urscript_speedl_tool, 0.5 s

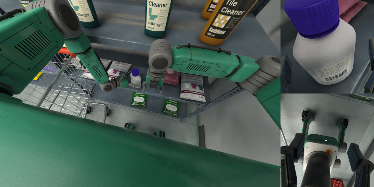R 64 425 249, 0 100 0, 97 0 -25, 74. L -37 561 425, 81 34 48, 51 0 -86, 116. Base. Camera 641, 0 88 47, 100 0 0

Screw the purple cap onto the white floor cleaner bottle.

speedl(in_tool([0.000, 0.000, 0.000, 0.00, 0.00, 0.00]), a=5) # right
rq_move(92) # right
speedl(in_tool([-0.008, 0.047, -0.152, 0.14, 0.00, -0.06]), a=5) # left
rq_move(0) # left
set_base([0.000, 0.000, 0.000])
